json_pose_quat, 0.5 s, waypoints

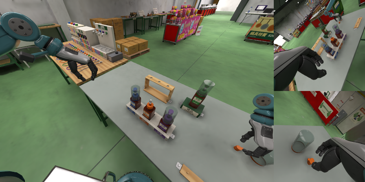R 385 -459 859, 0 0 -100, -99 14 0, 32, tips 15 23 124, 24 70 126, 6 70 125. L 444 309 1093, 0 0 -100, -57 82 0, 22, tips 15 -28 124, 24 -65 125, 6 -65 126. Base. Head 12 45. Camera 156 17 1345, 70 15 -70, 21 -98 0
{"right": {"position": [0.385, -0.459, 0.859], "rotation": [0.001, 0.655, -0.755, -0.001], "gripper": 0.032, "thumb": [0.015, 0.023, 0.124], "index": [0.024, 0.070, 0.126], "middle": [0.006, 0.070, 0.125]}, "left": {"position": [0.444, 0.309, 1.093], "rotation": [0.001, 0.299, -0.954, 0.000], "gripper": 0.022, "thumb": [0.015, -0.028, 0.124], "index": [0.024, -0.065, 0.125], "middle": [0.006, -0.065, 0.126]}, "base": [0.000, 0.000, 0.000], "head": [0.210, 0.778]}

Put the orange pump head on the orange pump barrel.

{"right": {"position": [0.387, -0.459, 0.820], "rotation": [-0.001, 0.628, -0.779, 0.000], "thumb": [0.015, 0.024, 0.124], "index": [0.023, 0.070, 0.125]}}
